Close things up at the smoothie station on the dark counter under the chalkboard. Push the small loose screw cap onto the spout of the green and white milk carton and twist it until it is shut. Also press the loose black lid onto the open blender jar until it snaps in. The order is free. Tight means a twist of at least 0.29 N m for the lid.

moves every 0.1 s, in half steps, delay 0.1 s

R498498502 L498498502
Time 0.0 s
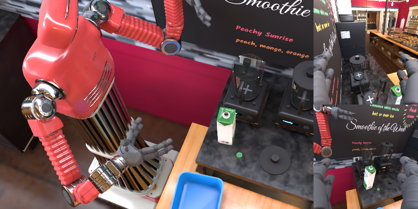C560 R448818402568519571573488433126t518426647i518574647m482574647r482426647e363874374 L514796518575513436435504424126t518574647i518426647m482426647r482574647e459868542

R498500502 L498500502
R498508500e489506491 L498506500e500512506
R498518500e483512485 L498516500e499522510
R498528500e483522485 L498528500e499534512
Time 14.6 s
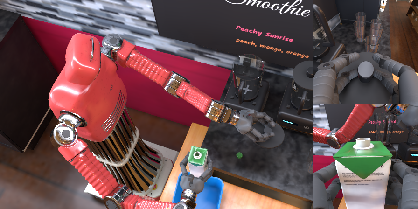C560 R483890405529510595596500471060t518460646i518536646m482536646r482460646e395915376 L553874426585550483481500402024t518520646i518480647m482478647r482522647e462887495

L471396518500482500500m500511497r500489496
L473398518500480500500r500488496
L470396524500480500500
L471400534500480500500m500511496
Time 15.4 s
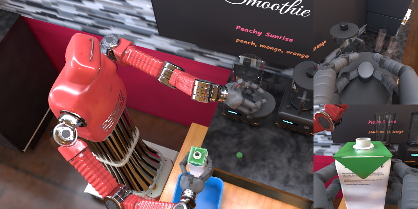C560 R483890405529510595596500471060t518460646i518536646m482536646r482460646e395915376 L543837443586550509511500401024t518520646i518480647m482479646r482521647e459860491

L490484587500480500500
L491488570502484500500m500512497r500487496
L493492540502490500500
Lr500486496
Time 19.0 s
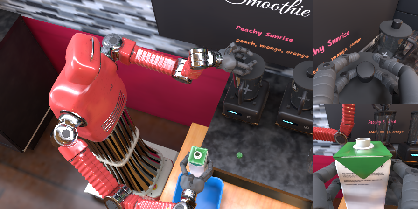C560 R483890405529510595596500471060t518460646i518536646m482536646r482460646e395915376 L540846488584550522525500403024t518520646i518480647m482477647r482523647e472887512

L494494504t500506500i500494500m500518492r500479491
L494496504t500509500i500491500m500514493r500484492
Lt500509500i500491500m500511494r500487493
Lm500510495r500489494
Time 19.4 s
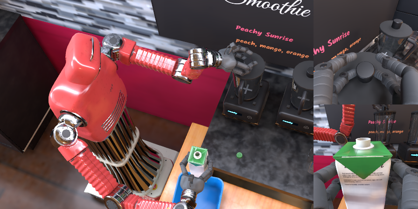C560 R483890405529510595596500471060t518460646i518536646m482536646r482460646e395915376 L540846489584550522525500403038t518527647i518473647m482476646r482522646e472887512

L494492502m500508496r500490495
L494488502m500507497r500492496
L490476501m500506497r500493497
L482462497m500505498r500495498e494478477
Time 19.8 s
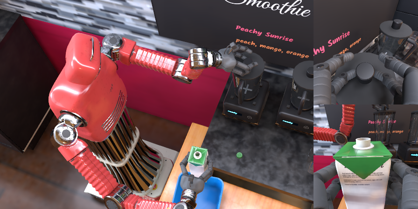C560 R483890405529510595596500471060t518460646i518536646m482536646r482460646e395915376 L540845489584550522525500403046t518531647i518469647m482475645r482523644e472887512

L475452482500504502500m500504499r500497499e483470455
L469450460500508504500m500503500r500498500e476462444
L467468431502512506500m500498501r500504501e472468446
L470488414502516506500m500493503r500509503
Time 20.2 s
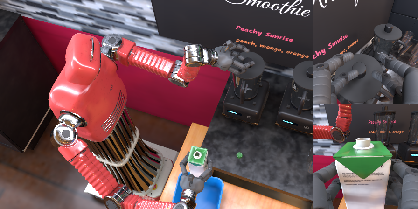C560 R483890405529510595596500471060t518460646i518536646m482536646r482460646e395915376 L535836482584552518521500402046t518531647i518469647m482478644r482521644e469880504

L476496414502518506500m500492502r500509502
L479496428500516506500r500506502
L485496461r500503501
hold
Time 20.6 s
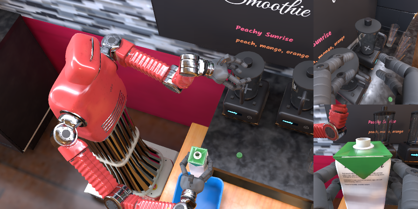C560 R483890405529510595596500471060t518460646i518536646m482536646r482460646e395915376 L531836465583556509510502400046t518531647i518469647m482470646r482530646e463875494

Lr500501500
hold
hold
Ri499462487m499462487r499540488
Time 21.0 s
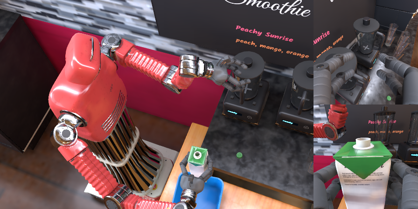C560 R483890405529510595596500471060t518460646i518536646m482536646r482460646e395915376 L531836465583556509509502400046t518531647i518469647m482470646r482531647e462875494

Ri499462487m499462487r499540488
Ri499462487m499462487r499540488 L496498504
Ri499462487m499462487r499540487
Ri499462487m499462487r499540487
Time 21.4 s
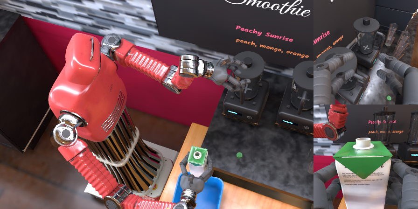C560 R483890405529510595596500471060t518460646i518536646m482536646r482460646e395915376 L531836465583556509509502400046t518531647i518469647m482470646r482531647e462875494

Ri499462487m499462487r499540488
Ri499462487m499462487r499540488
Ri499462487m499462487r499540488 L496496500500502500500
Ri499462487m499462487r499540488 L498498496502504498500e504502504
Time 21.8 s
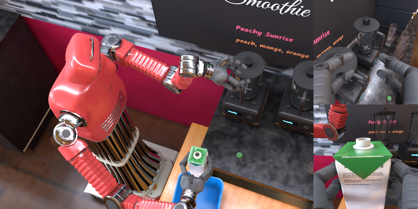C560 R483890405529510595596500471060t518460646i518536646m482536646r482460646e395915376 L531836465583556509509502400046t518531647i518469647m482470646r482531647e462875494

Ri499462487m499462487r499540488 L503502486502506496500e509504513
Ri499462487m499462487r499540488 L508508473502510494500e509508513
Ri499462487m499462487r499540488 L511516459505516492500e511514517
Ri499462487m499462487r499540488 L512528447505520492500e514518523
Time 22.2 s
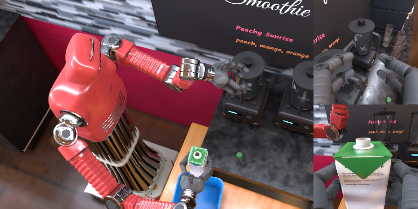C560 R483890405529510595596500471060t518460646i518536646m482536646r482460646e395915376 L533838460585553505503504400046t518531647i518469647m482470646r482531647e464876496

Ri499462487m499462487r499540487 L512540441505524492500e516524527
Ri499462487m499462487r499540488 L511558433506528496500e516528529
Ri499462487m499462487r499540488 L507578426506532500500e517532535
Ri499462487m499462487r499540488 L504598424506534504500e519534542
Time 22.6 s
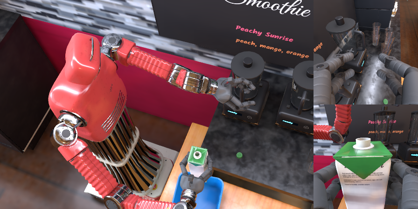C560 R483890405529510595596500471060t518460646i518536646m482536646r482460646e395915376 L536849446586550492486509401046t518531647i518469647m482470646r482531647e467880501

Ri499462487m499462487r499540487 L497614430505532508500e517536543
Ri499462487m499462487r499540487 L490630439505530514500e517532543
Ri499462487m499462487r499540488 L484640451503528520500e515534545
Ri499462487m499462487r499540488 L479644464502524524500e513532543
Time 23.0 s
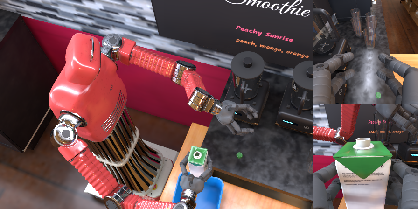C560 R483890405529510595596500471060t518460646i518536646m482536646r482460646e395915376 L535875431579557476464511407046t518531647i518469647m482470646r482531647e470887509

Ri499462487m499462487r499540488 L474644476502520528500e511528541
Ri499462487m499462487r499540487 L473632486502516528500e507524537
Ri499462487m499462487r499540487 L474610496500512524500e506520533
Ri499462487m499462487r499540488 L476592502501508520500e504518528
